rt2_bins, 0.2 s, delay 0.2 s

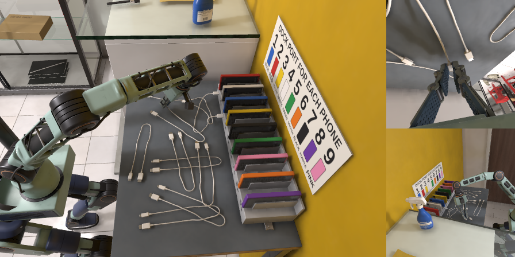R 494 238 48, -32 35 -88, -78 -63 3, 11. Base. Camera 502 -477 802, 9 61 -79, 99 -10 4

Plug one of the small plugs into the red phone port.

0 140 131 133 123 140 86 255 128 128 128
